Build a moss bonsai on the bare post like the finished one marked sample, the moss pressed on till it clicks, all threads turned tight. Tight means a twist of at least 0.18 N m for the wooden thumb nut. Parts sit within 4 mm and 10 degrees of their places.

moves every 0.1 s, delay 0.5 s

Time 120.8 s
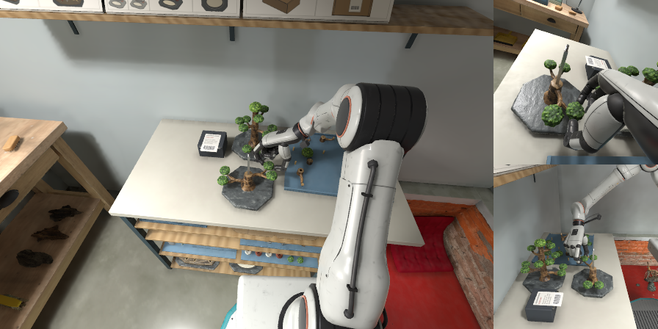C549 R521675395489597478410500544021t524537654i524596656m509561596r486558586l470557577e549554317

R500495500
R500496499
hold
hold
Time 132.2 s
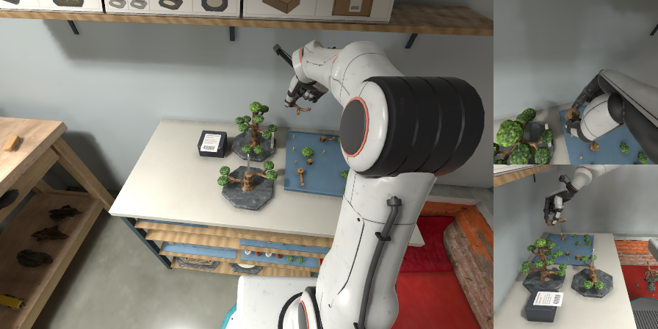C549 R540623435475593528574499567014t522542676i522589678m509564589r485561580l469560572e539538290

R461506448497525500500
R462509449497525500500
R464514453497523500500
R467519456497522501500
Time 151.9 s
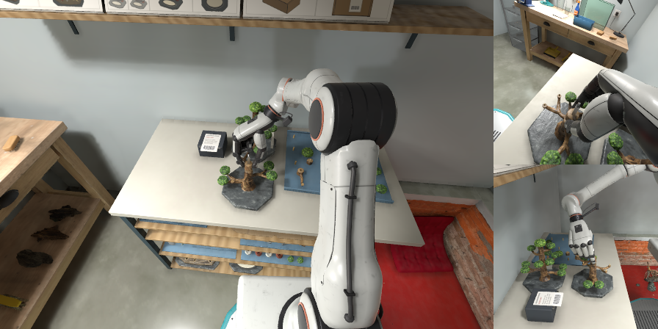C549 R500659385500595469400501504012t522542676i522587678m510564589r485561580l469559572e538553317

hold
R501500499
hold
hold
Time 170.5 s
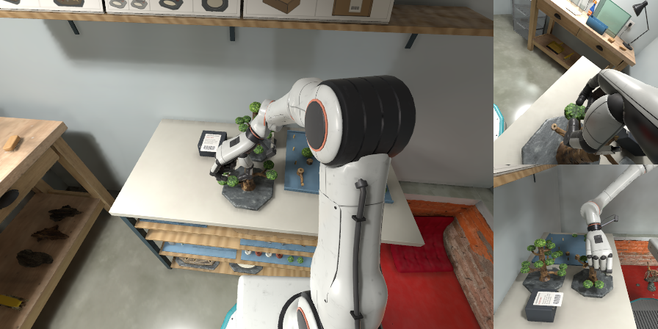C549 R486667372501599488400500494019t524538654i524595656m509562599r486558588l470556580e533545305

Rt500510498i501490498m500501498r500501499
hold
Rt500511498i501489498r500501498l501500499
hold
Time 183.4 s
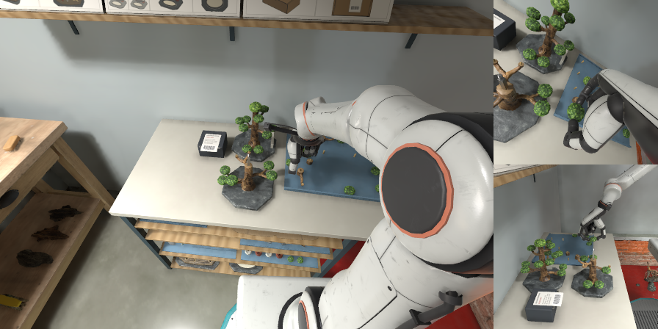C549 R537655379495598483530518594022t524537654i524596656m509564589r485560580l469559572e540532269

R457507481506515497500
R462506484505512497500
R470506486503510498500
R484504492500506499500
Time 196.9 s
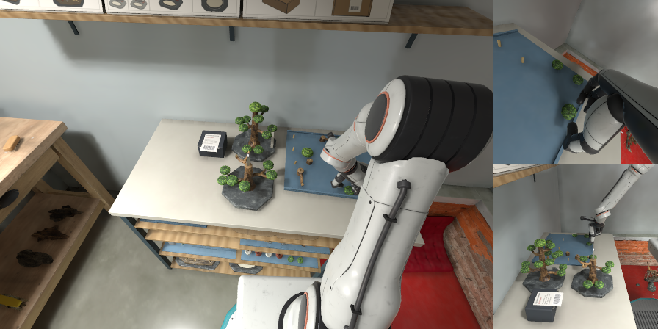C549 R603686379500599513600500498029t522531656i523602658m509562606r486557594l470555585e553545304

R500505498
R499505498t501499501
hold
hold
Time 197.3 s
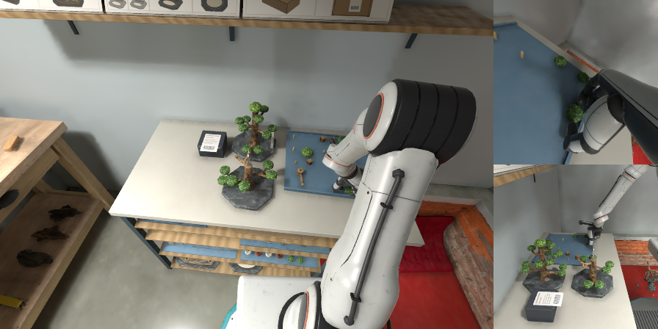C549 R605695381500599513600501498029t522531656i523602658m509562606r486557594l470555585e556549310

Rt501502499i500497499
Rt502505499i501495499
Rt501505499
Rt501505500i501495500
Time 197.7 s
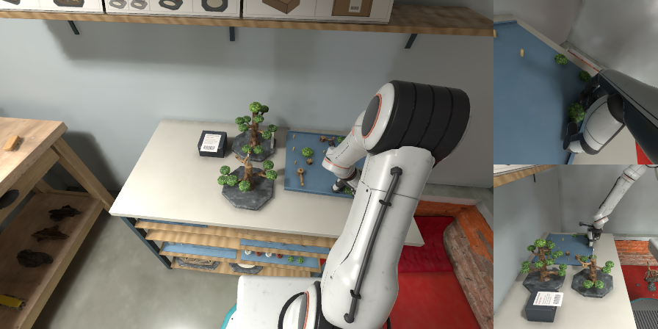C549 R606696381500599513600500498029t522531656i523602657m509562606r486557594l470555585e556550310

R500502499t500505500i500496500
Rt500501500i500499500m500500499
Rt500503499i500498499m500500496r500500496l500501497
Rm500499495l501500496
Rt500504500i500497500m500500495r500500496l501501496
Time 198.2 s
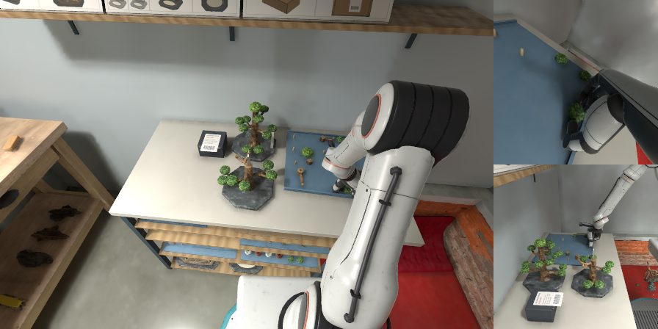C549 R606696381500599513600500498023t524535654i524598656m509562606r486557594l470555585e556550310

Rm500500495r500500496l501501496
hold
Rm500500496r500501496l500501497
Rm500500496r500501496l500501497
Rt501504499i501496499m500500496r500501496l500501497
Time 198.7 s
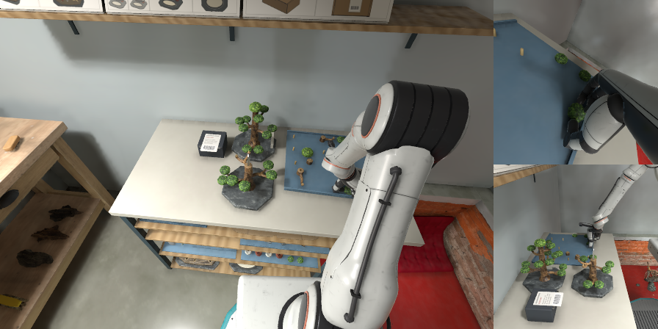C549 R606697381500599513600500498022t524536654i524597655m509561601r486557590l470556582e556550311

R500498498t501507498i501493498m500501496r500501496l500501497
R500493498m500501497l500501497
R500486499i501494499m500501497r500501497
R497479501t500504499i500497499m500501497r499502498l500501498
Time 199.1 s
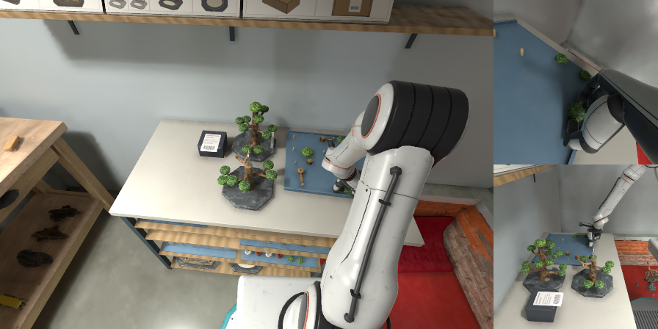C549 R606696381500599513600500498022t524536654i524597656m509561596r486558586l470557578e556550311

R485471508500495500500t500503500m500501499l501500500
R472463517500490500500m500501501r499501500
R461461525499486500500t500504499i501496499m500500501
R456465528499484500500t501506499i501495499
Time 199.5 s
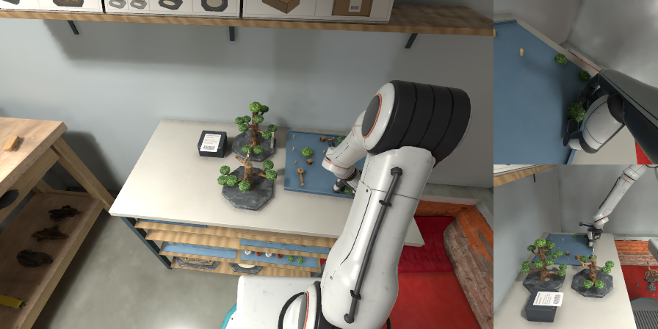C549 R606695381500599513600500498021t524537654i524596656m509562592r486559582l469559574e555548308

R453466531500482501500t501506498i501494498m500500499r500501499l500500499
R453466530500482501500t501507498
R451466529500482501500t500507498i501493498
R449468527500482501500i501493498r500501499
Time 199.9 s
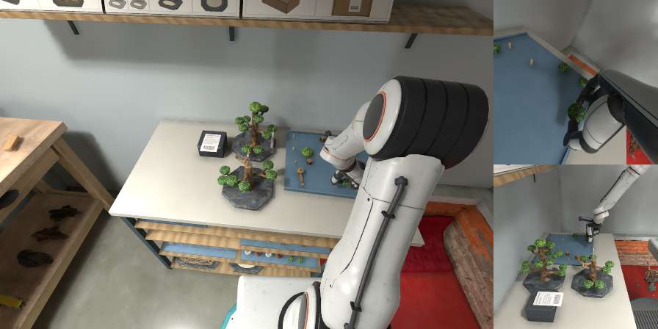C549 R597681386499599513600500508023t524536655i524596656m509564590r485560581l469559573e549542300

R446472523500482502500m500500499
R442477518500482502500
R439483511501483501500
R435488506501483501500
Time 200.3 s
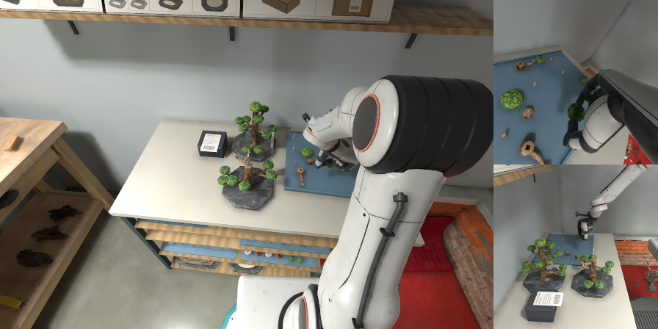C549 R577666398497599512594499533022t524537654i524596656m509564590r486561580l469559572e543539294

R436493501500482502500i501494498
R437497497500482502500i501493498
R440499495500484502500
R443500495500485502500
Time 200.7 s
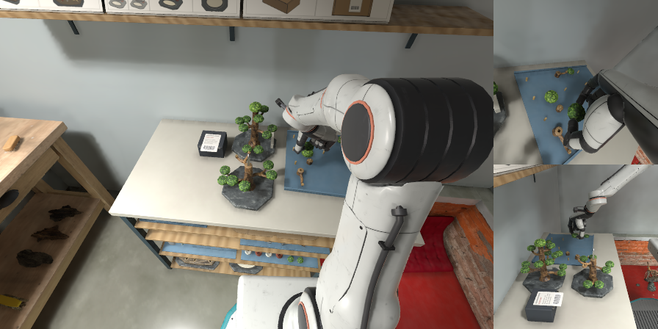C549 R552655407494599510582499557022t524537655i524596656m509564589r486561580l469559572e538538290

R455500496500487501500
R469500496500491501500
R484500497500495502500
hold
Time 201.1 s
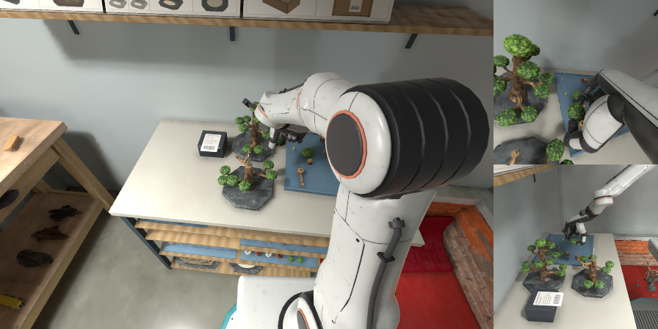C549 R524653407492599508565499576022t524537655i524596656m509564589r486561580l469559572e533537288

hold
Rt501505498i501496498
Rt500503499i500498499m500500501
Rm500500502r500499501l501500501
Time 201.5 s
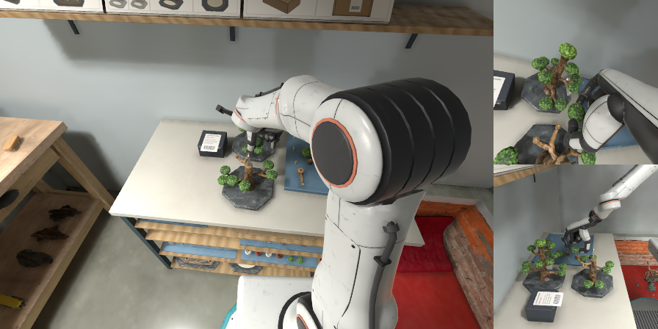C549 R507653405491599507552499585022t524537655i524596656m509564589r486561580l469559572e531537287

Rr500499502l501500502
Rm500500502
hold
hold
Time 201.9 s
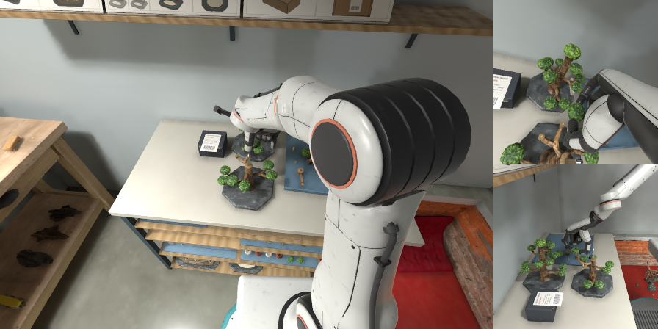C549 R506653405489599507552500586022t524537655i524596656m509564589r486561580l469559572e531537287

R497501496
R493504493
R488507490
R486508490
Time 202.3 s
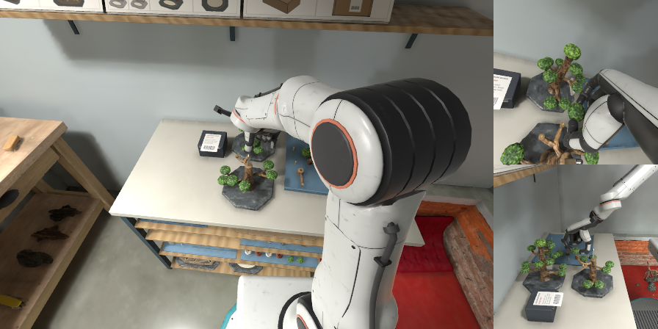C549 R506653405489599507552500586022t524537655i524597656m509564591r486560582l469559574e531537287

R491507493
R498505497t500504499i500496499
R501503499t500503499
R501503499
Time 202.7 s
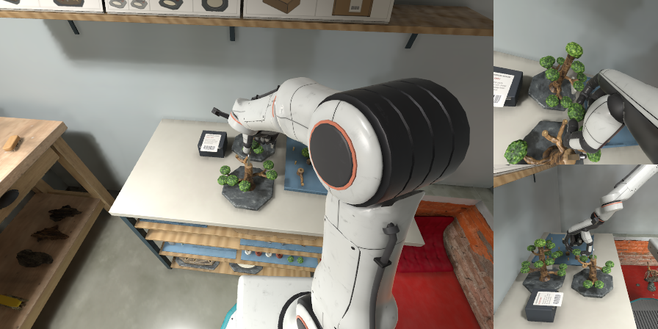C549 R503655403489599507552500586022t524537655i524597656m509564592r486560582l469559574e530537287

R501503499m500499501l501499501
R501504499
R501504499
R501504499
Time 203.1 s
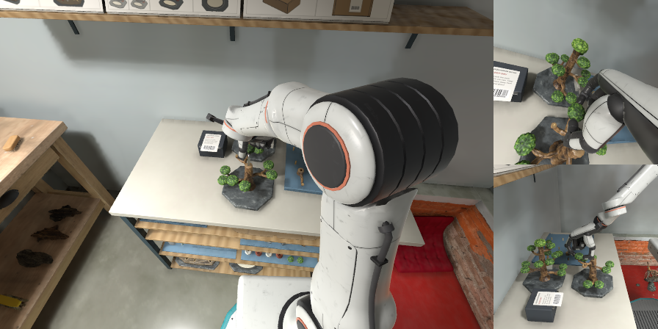C549 R501658401489599507552500586022t524537655i524597656m509564592r486560582l469559574e529537288

R501503499
hold
hold
hold
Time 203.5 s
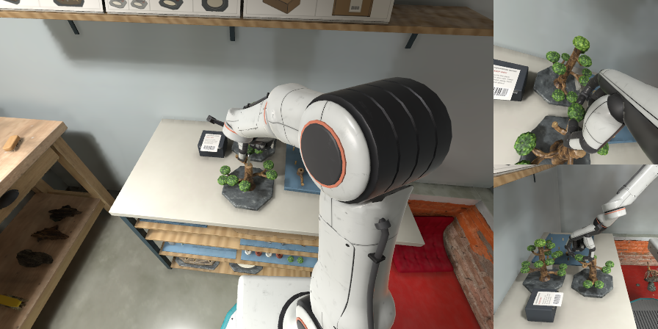C549 R501660401489599507552500586022t524537654i524597656m509563592r486560582l469558575e528538289

Rt500502500i500498500
Rt500499500i500499500
Ri500501500
Rt500498500i500502500
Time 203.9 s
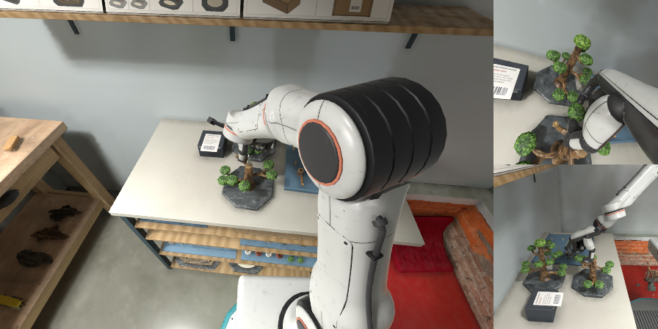C549 R501661401489599507552500586022t524537654i524597656m509563593r486560582l469558575e528538289

Rt500498500i500502500
hold
hold
Rt500499500m500499504r500499502l500499502
Ri500501500m500499508r500498506
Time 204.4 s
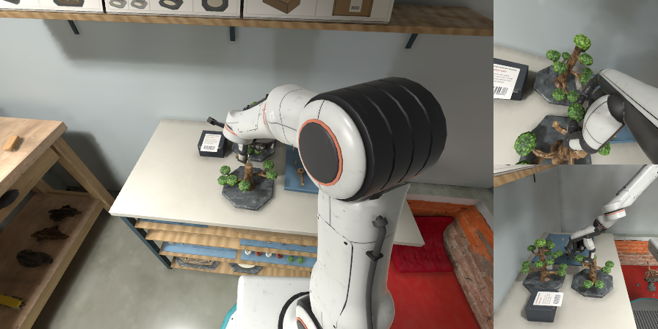C549 R501661401489599507552500586024t524535654i524598657m509563593r486560582l469558575e528538289

Rm500500509r500500505l501497505
R501497499m500500508r500501505l501499507
R501494499r500501504
R501494499m500500503r500500503l500501504
Rr500499502l500500502
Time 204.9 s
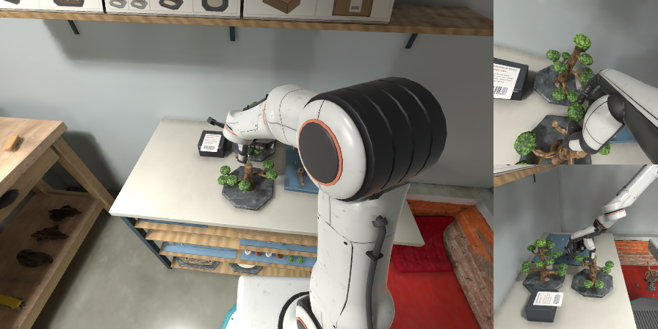C549 R501661401489599507552500586026t524534654i524599657m509562595r486560583l469557576e528538289

Rr500499502
hold
Rr500499501l501500501
Rt500507500i500494500r500498502
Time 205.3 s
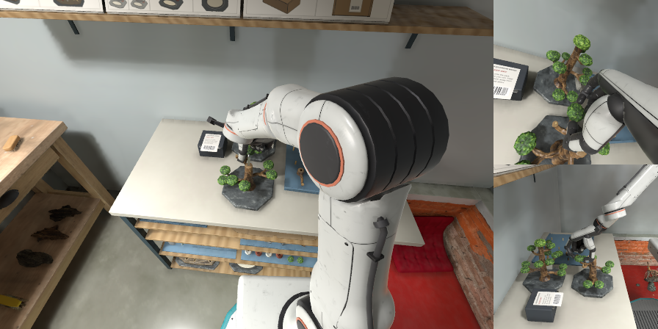C549 R501660401489599507552500586027t524533654i524600657m509562604r486560590l470556583e529538288

Ri501489500
hold
Rt500499500i500499499
Rt500502499i500498498m500500499r500500498l500500498
Rm500500497r500501497l500500497
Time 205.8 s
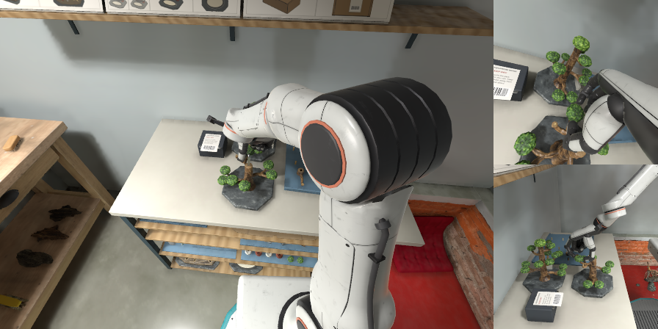C549 R501659401489599507552500586025t524534654i524599657m509562605r486558593l470555585e529538288

Rt501504499i501496499m500500496r500501496
R501500499l500501498
R501501499m500500498
R501503499t500504499i500495498m500500498r500500498l501501498
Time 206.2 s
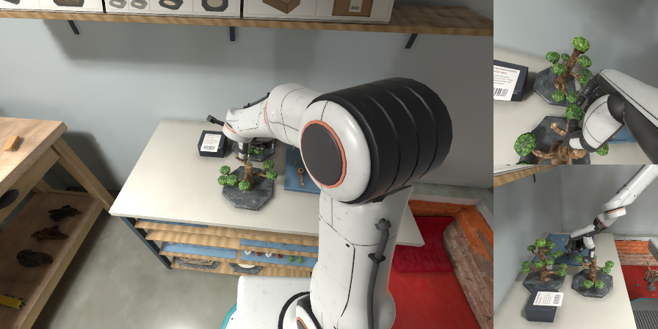C549 R501659401489599507552500586020t524537655i524595656m509562605r486557594l470555585e529538288

R501505499t500505499i501494498m500500497r500500498l501500498
R501506499t500506499r500500497l501500498
R501508499i501493498m500500498
R501509499t500507498i501492497l500501499
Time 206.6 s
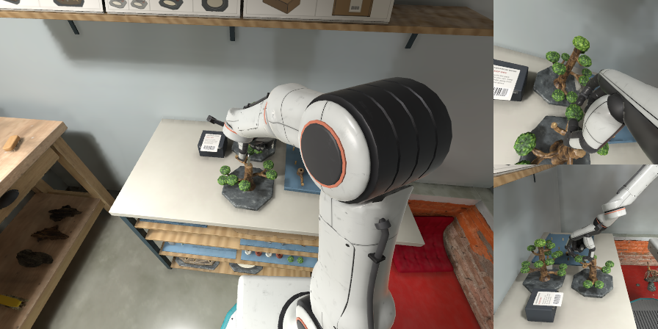C549 R501660401489599507552500586019t524538654i524595657m509562601r486558590l469556581e529538288

R501511498t501508498m500500499r499501499
R501512498i501491497m500500499l500500499
R500513498
Rt501509498i502489497m500500498r500501498l501500499
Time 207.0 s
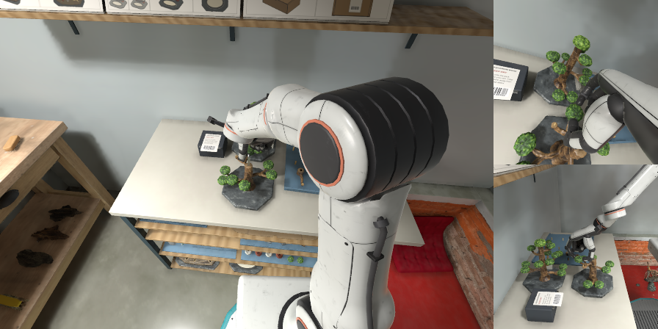C549 R501660402489599507552500586019t524538654i524595656m509562598r486558587l470556579e528538289

R500509498
Rt501511498m500501498l501501498
hold
Rt501513497i502488497r500500498
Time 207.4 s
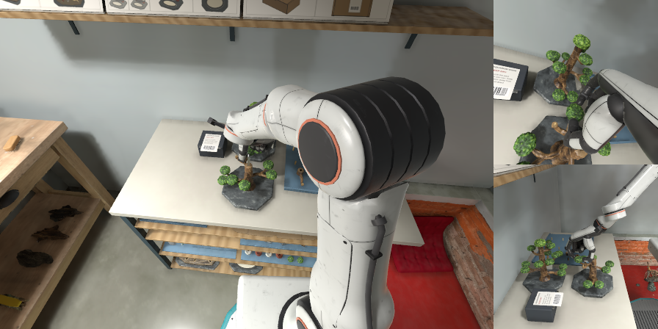C549 R501662402489599507552499586020t524538653i524595655m509562597r486558586l469557578e528538290

hold
R500507498t501507499i501493499r500500499
R500503498t500500501i500499500r500500501
R500501498t500499500i500501500l500500501
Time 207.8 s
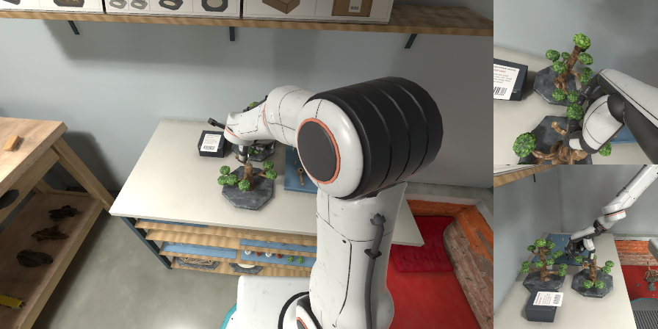C549 R501662402489599508552499586021t524537653i525595655m509563594r486559584l470558576e528538290

Rt500498500i500502500
Rt500497500i500502501
hold
hold
hold
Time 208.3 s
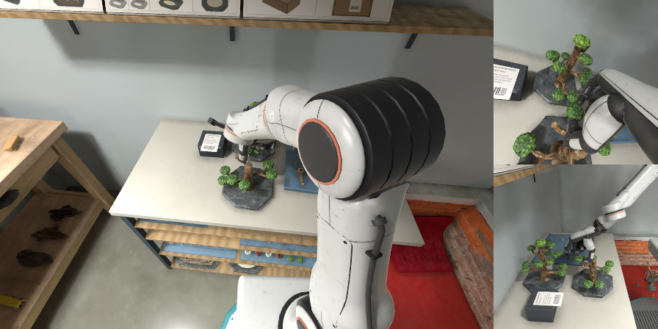C549 R501661402489599507552499586021t524537654i525595655m509563594r486559584l470558576e528538289

Rt500505501i499499501m500499511r500498509l501498508
Rt500506501i499496501
Rt500503501i499499501
Rt500502499i500498499m500500501r500500501l500500501
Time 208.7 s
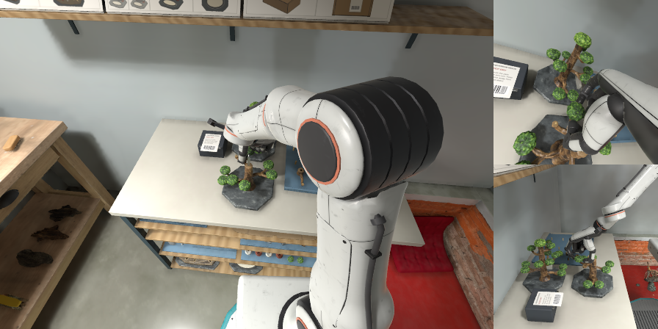C549 R501662401489599507552500586025t524534654i525597655m509563594r486559585l469558577e528538290

Rt500503498m500500496r500500496l500500496
Ri501497498l501500496
Rt501504499m500500495r500500496l501501496
Rm500500495r500500496l501501496
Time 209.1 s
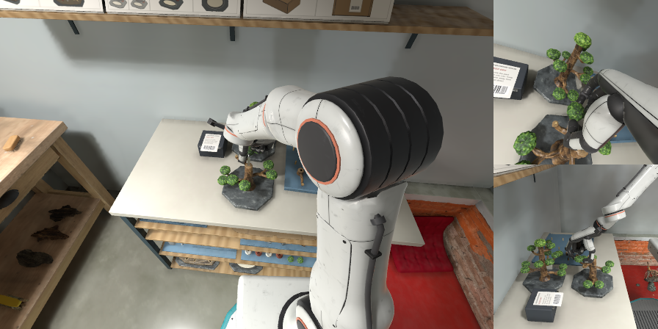C549 R501662401489599507552500586022t524536655i524597657m509562605r486557593l470556584e528538290

R500498499r500501496
R500496499m500500496l500501497
R500495500m500501497r499502498
R500495500
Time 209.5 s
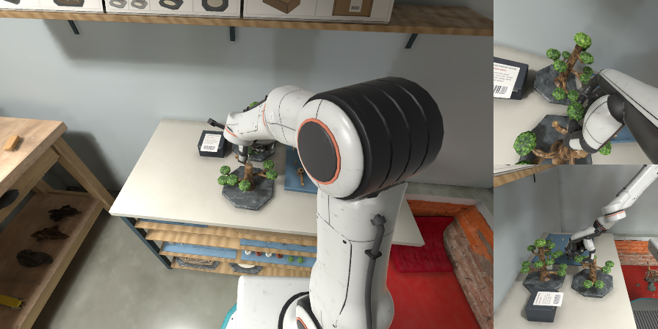C549 R501662401489599507552500586022t524536654i524596656m509562601r486557589l470556581e528538290

R500494500
R501493500
R501494500
hold
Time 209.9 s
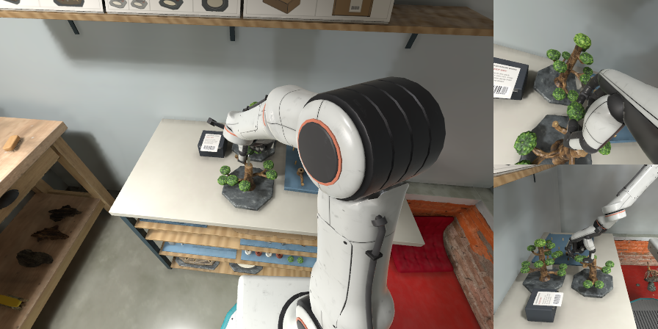C549 R501661401489599507552500586022t524536655i524596656m509562595r486558585l470558577e528538289

hold
hold
R501504499t500502500i500499500
R501508499t501500500i500499500
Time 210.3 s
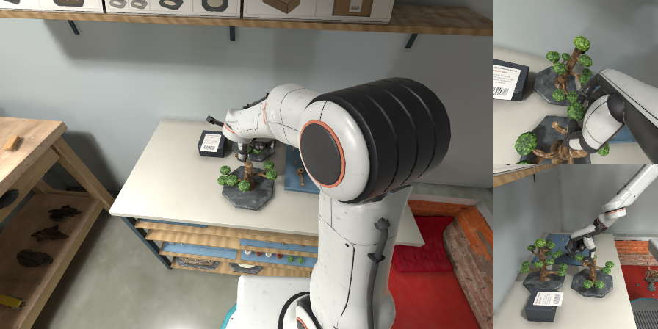C549 R500659401489599507552500586022t524536655i524596656m509563594r486559585l469558577e529538288

R501505499t500499500i500501500
R501497499t500498500i500502500
R501488499t499497500i500503500
R501482502t499497500i499503500
R505482519500501500500t499496502i499503502m500500502r500500501l500499501
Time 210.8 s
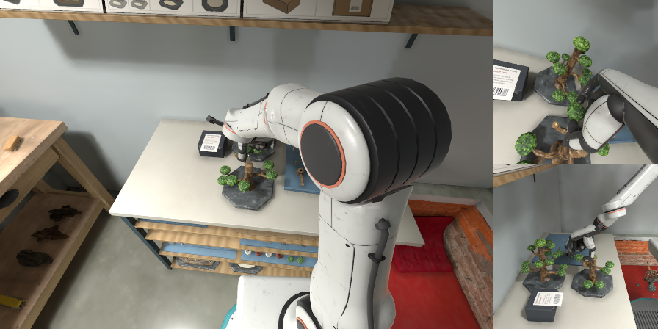C549 R500660401489599507552500586022t524536655i524597656m509563594r486559585l469558577e528538289

R512486534499503500500m500499506r500500503l500499502
R528493524499509499500m500499508r500501505l500500504
R544496505500515499500m500499507r500501505l500501504
R553497490500518499500m500500505r500500503l500500502
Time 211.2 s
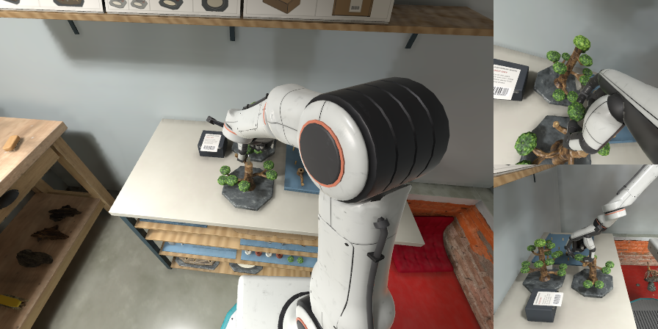C549 R500658401489599507552500586026t524534655i524599656m509563594r486559585l469558577e529537287

R554498486500519499500r500500503l500500502
R557500485499521498500r500499502
R561500484499522498500r500499502l501500502
R561500484499522498500l501499501
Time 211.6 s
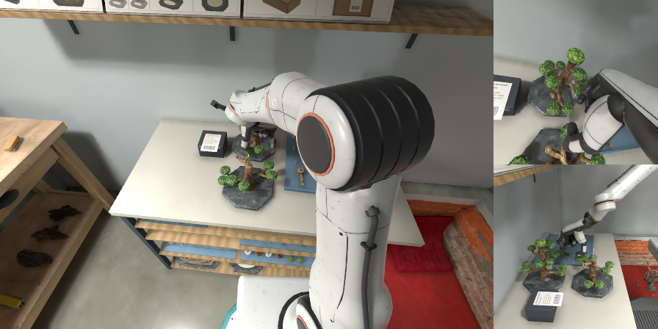C549 R509654411491599506560501580030t523530657i523602658m509562601r486559588l469557580e530539292

R563501484498523498500r500499501l501499501
R563504484498523498500r500499501
R562508484498523498500m500500501l501499501
R561513484498523498500
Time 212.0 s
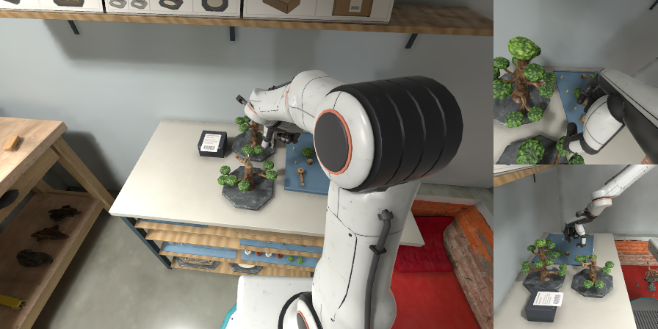C549 R533653407493599508581501559030t523530657i523602658m509562605r486559592l469557582e534538291

R559516485498523498500
R559520485498523498500l500500501
R557523486498522499500
R557525486498522499500
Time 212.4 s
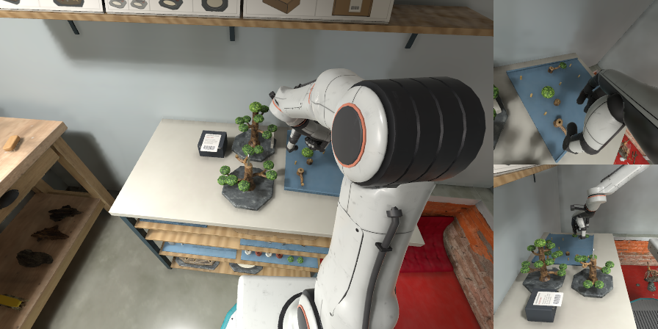C549 R560654401496600508596501529030t523530657i523602658m509562605r486557593l470556583e539539294

R558526485498523499500
R556525486498522499500
R556526486498522499500
R555526486499522499500
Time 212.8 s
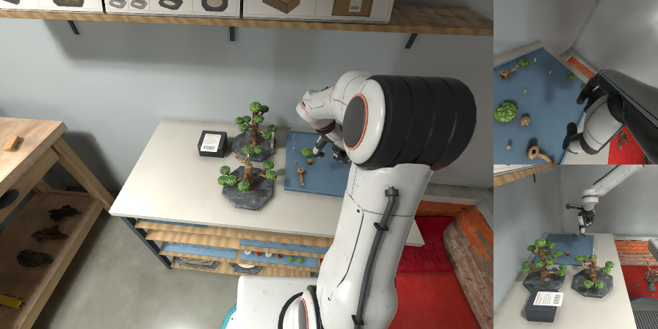C549 R586662395499600505600501495030t523530657i523602658m509562606r486557594l470556584e546544303

R554525486499521499500
R544520488499517499500
R530513492499512499500
R515506496500506499500
